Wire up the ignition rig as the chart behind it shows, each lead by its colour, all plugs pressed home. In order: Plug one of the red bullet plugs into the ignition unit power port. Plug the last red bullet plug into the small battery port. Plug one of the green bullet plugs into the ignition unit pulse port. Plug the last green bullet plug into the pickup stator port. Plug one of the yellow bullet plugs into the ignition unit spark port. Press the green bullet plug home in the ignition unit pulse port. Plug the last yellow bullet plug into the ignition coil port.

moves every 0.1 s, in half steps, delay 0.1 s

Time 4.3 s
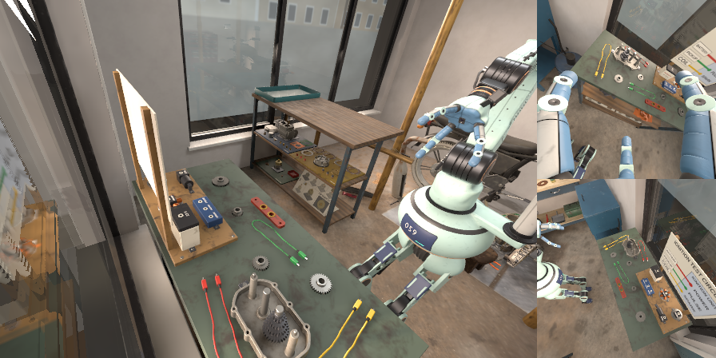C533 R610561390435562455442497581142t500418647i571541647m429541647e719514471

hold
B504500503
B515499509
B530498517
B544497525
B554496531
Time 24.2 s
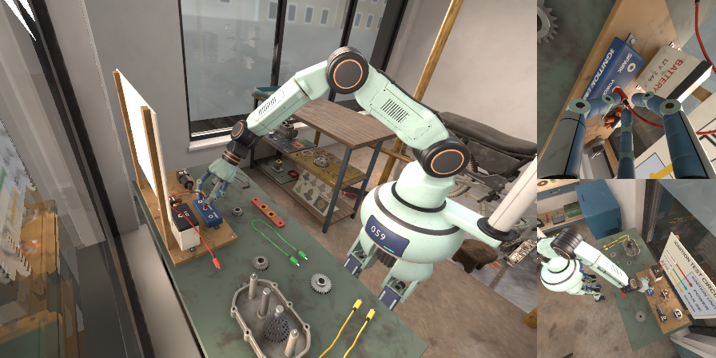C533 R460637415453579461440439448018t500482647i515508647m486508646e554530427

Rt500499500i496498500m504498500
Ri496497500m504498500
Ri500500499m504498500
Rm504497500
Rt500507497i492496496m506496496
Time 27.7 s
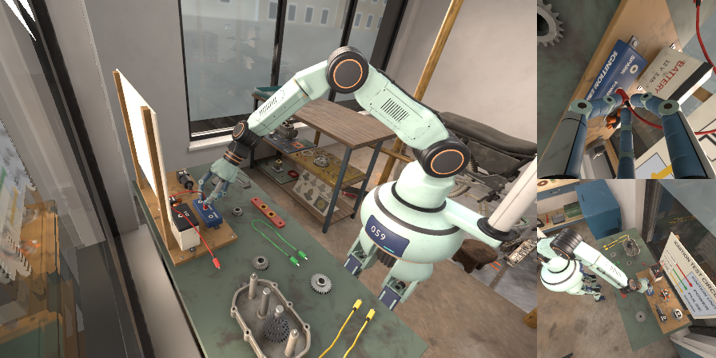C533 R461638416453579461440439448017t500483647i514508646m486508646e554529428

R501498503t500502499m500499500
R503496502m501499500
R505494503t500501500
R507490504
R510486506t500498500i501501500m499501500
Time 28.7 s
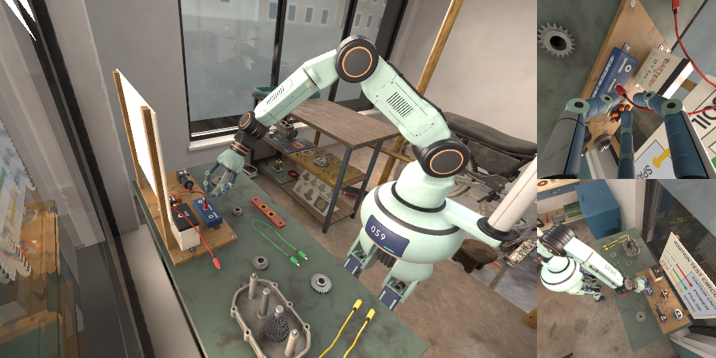C533 R468629417456579458433440457023t500480646i516510646m483510646e560521429

R535482444472528461500
R526490439473528459500
R523496437476528458500
R520502438479528457500
R519508432482530455500
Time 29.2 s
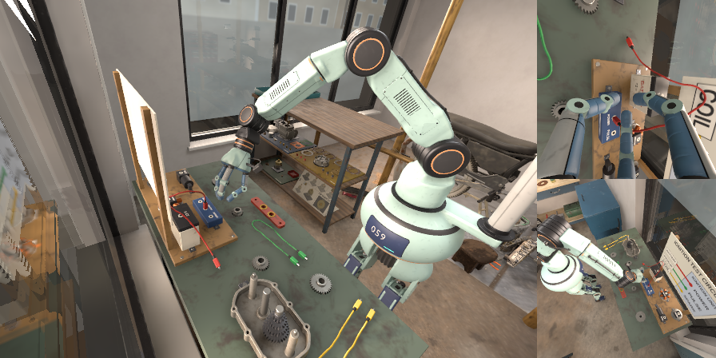C533 R478623402472581448408462492023t500480646i516510646m483510646e562517424

R513516431487530455500
R507524428490528454500
R500538433492526458500
R493546440495524465500
R489538459496514479500
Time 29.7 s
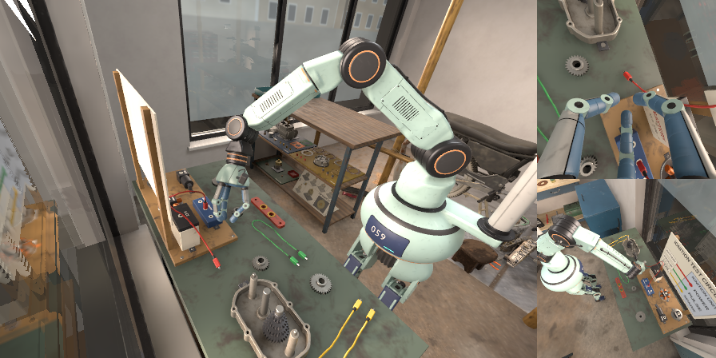C533 R481629383491582444402503520023t500480646i516510646m483510646e556525416

R492526479498506492500
R495514493
hold
hold
hold
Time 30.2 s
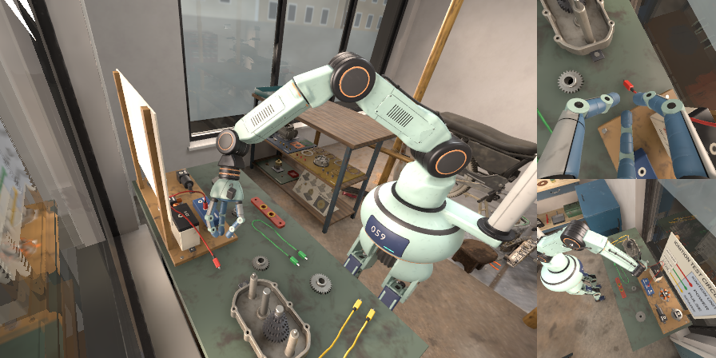C533 R480635377495582443405513527023t500480646i516510646m483510646e552531414

R501518491498496503500
R501538482493494508500
R500548477493492508500
R496552475493492508500
R496544475
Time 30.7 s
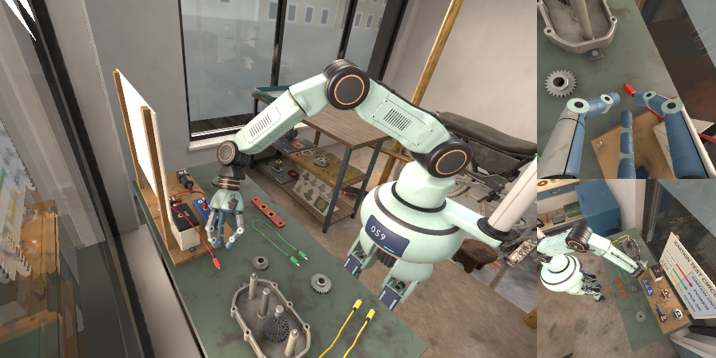C533 R480643373495580440403510521023t500480646i516510646m483510646e550536413

R498536476
R496526479
R494522483
hold
R499506497
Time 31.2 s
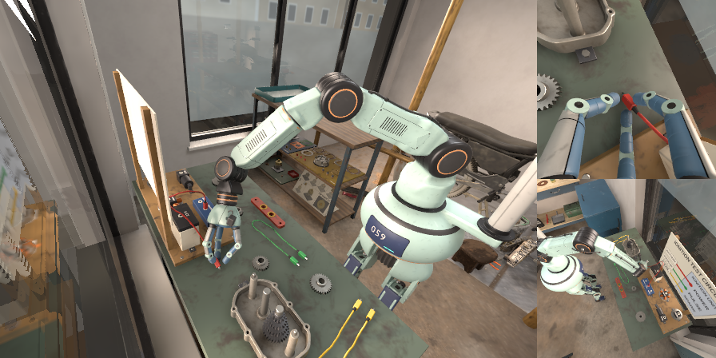C533 R479651368494579439402509520022t500480646i516510646m485509646e547543410

hold
Rt500504500i496497500m502499501
hold
R497502501t500504500i496497500m503498501
Rt500504500i498499500m504498500
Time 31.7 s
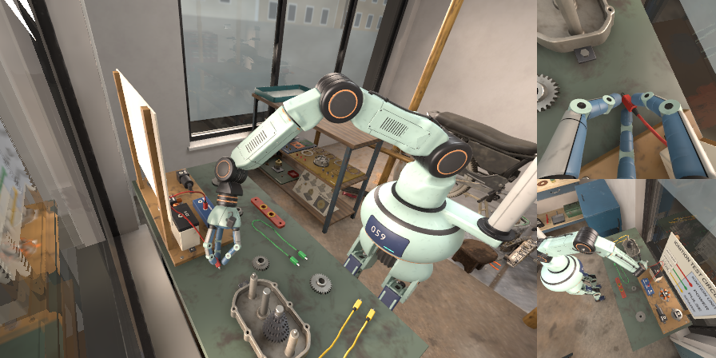C533 R479652368494579439403509521016t500484646i514508647m487508647e547543409

R500500500t500504500i500501500m501500500
Rt500504500
Rt500504500
Rt500504500
Rt500504500
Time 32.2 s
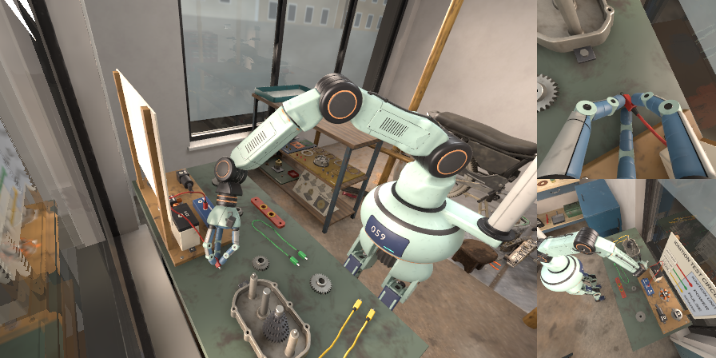C533 R479652368494579439403509520012t500489646i514508647m487507647e547544410

Rt500505500
Rt500505500
Rt500502498i495497497m505497497
Rt500506495i487492493m512493493
Rt500510492i482489489m517490489
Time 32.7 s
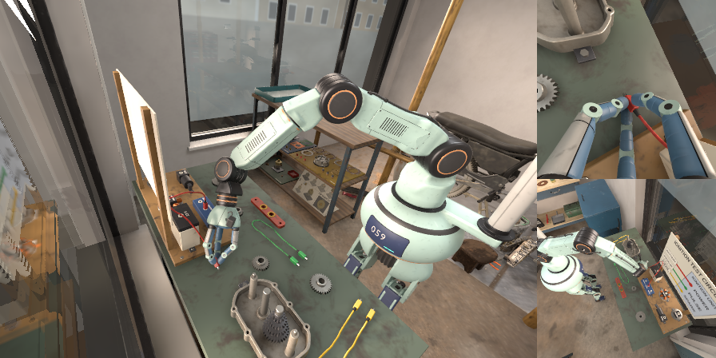C533 R479652368494579439403509520007t500494646i514508646m488506646e547544410

hold
Rt500509495i483492491m516493491
R498502499t500508496
Rm516494491
Ri483493490
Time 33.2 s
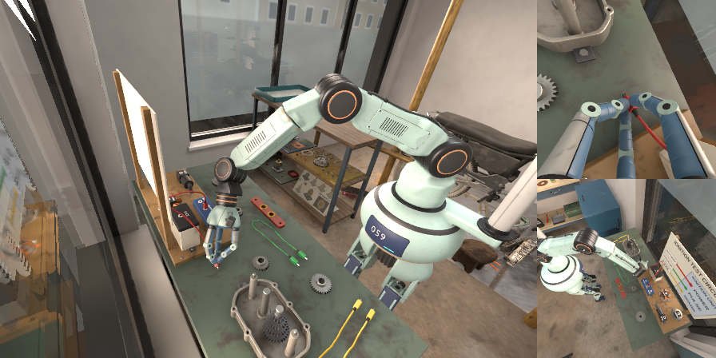C533 R479652367494579439403509520003t500496644i512506646m490504645e547544410

hold
hold
R502500501
R504496500
R508488502
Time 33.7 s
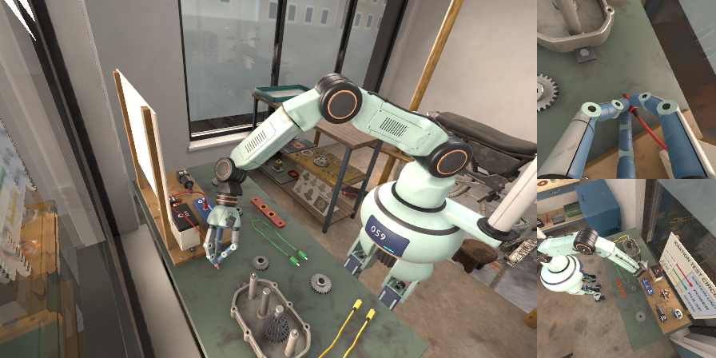C533 R479652368494579439403509520003t500497644i512506646m489504645e547544410

R512478503
R514472504t500506497m517495491
R514472504t500505497i483493490
R510480503
Rm518496491
